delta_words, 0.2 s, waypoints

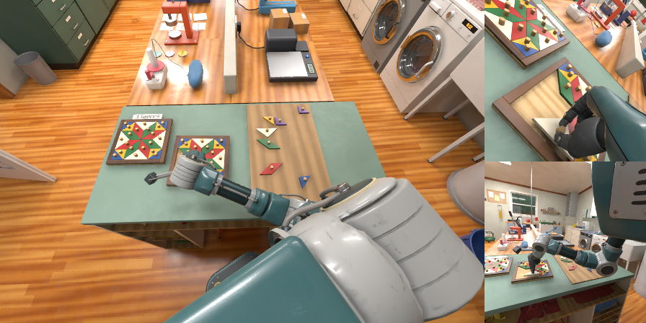R -176 646 322, 1 100 0, -23 0 97, 0, tips 15 36 124, 16 59 126, 6 44 69, -10 41 61, -22 40 56. Base. Head -32 60. Camera 695, 0 87 49, 100 0 0

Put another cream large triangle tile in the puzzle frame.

R down 2 near 1 tipaway 0 open 1t501506498i501494498m500500500r500500501l500499501 B500500500 E501499
